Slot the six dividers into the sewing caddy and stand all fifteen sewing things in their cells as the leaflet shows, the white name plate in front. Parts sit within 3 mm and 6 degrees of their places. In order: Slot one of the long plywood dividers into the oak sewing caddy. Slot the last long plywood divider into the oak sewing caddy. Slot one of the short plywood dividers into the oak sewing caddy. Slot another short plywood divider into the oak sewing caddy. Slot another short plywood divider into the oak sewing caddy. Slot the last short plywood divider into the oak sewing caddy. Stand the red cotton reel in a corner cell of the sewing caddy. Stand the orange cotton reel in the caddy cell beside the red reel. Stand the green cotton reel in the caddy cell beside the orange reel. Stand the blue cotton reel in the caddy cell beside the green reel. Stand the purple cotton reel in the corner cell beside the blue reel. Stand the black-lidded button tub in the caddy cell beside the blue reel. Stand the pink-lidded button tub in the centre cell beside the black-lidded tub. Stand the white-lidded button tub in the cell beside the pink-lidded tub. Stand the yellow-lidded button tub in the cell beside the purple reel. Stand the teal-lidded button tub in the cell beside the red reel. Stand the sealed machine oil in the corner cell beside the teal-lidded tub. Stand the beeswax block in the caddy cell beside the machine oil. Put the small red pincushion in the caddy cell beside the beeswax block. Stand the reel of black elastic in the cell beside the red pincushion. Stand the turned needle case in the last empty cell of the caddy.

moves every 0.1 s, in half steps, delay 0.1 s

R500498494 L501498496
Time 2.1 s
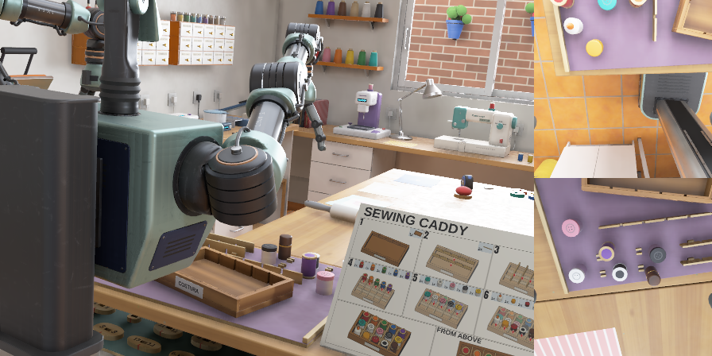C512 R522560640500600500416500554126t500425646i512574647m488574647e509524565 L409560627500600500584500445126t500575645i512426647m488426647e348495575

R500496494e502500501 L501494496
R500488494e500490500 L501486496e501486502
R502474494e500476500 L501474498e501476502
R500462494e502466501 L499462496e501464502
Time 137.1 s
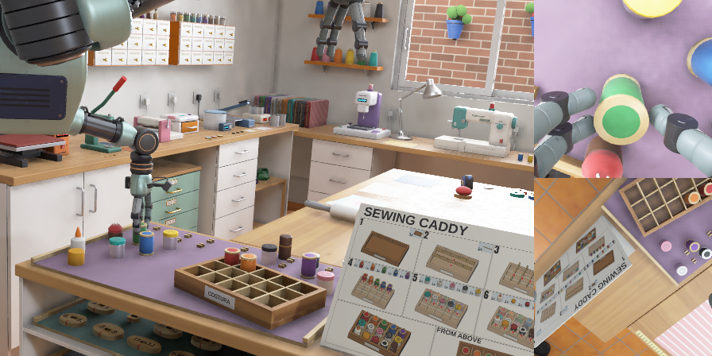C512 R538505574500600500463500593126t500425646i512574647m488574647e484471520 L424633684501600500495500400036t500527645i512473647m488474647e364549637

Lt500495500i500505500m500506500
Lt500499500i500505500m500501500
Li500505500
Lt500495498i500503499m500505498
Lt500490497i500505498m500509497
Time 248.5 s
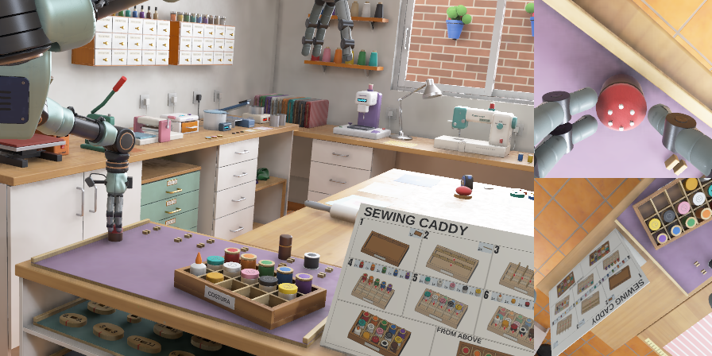C512 R530505559500600500463500593126t500425646i512574647m488574647e477473505 L407635689500600500488500599036t500527646i512474647m488474647e367548626

Lt500497499i500502499m500502499
Lt500493498i500504499m500505499
L499496498t500488496i500506498m500507498
L499486498t500488496i500507498m500508498
L503474497t500488497i500508498m500509498
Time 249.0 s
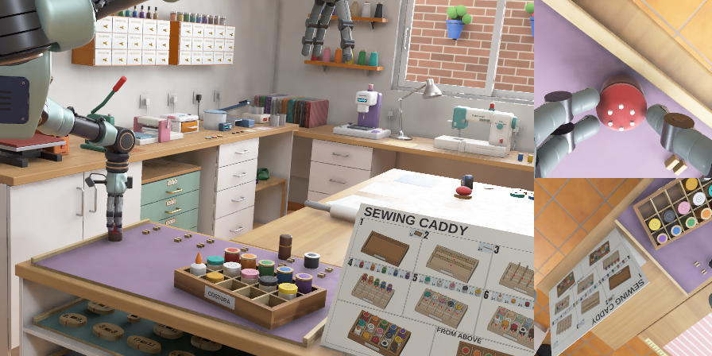C512 R530505559500600500463500593126t500425646i512574647m488574647e477473505 L407635689500600500488500599034t500526645i512475647m488475647e367548626

L518470486t500489497i500509498
L542474474
L570476461
L591472452
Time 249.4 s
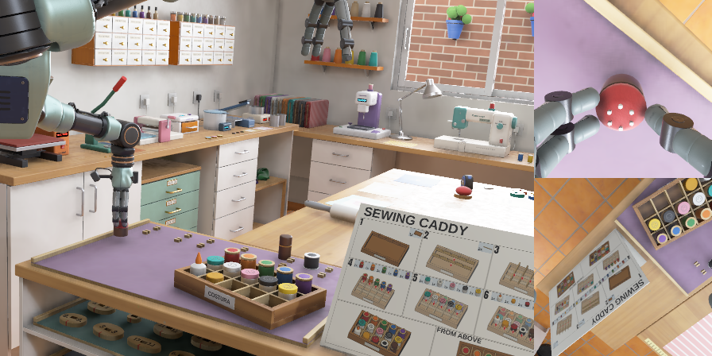C512 R530505559500600500463500593126t500425646i512574647m488574647e477473505 L415629686500600500488500599033t500525645i512475647m488475647e367548626

L599472446
L602470442499498502500
L598470441
L597470439
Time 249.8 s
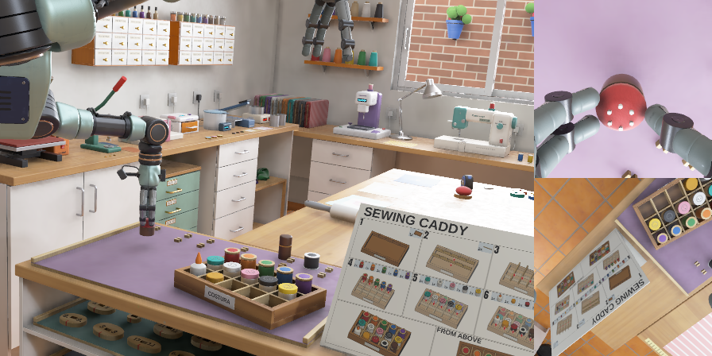C512 R530505559500600500463500593126t500425646i512574647m488574647e477473505 L433624676499600500487500599033t500525645i512475647m488475647e374552623

L594470436
L593470431
L588470426499498498500
L585470421
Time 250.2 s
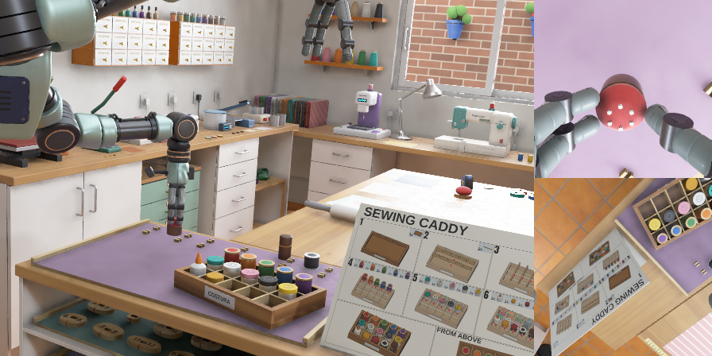C512 R530505559500600500463500593126t500425646i512574647m488574647e477473505 L455618661500600500486500599033t500525645i512475647m488475647e389560615

L580470418500498500500
L577468413
L571468405
L563470403
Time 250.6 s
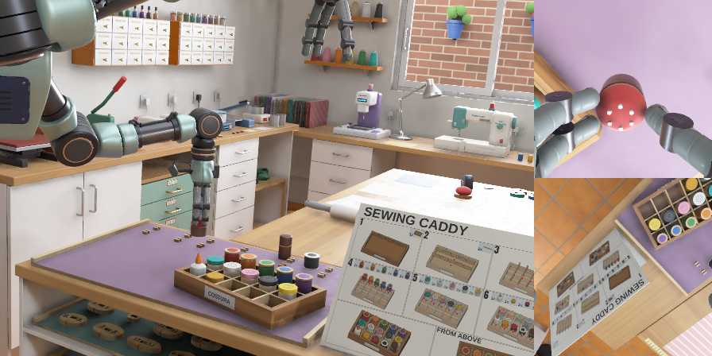C512 R530505559500600500463500593126t500425646i512574647m488574647e477473505 L470613647500600500485500599033t500525645i512475647m488475647e399563608

L553472400500498500500
L548472397
L543474393
L537478392
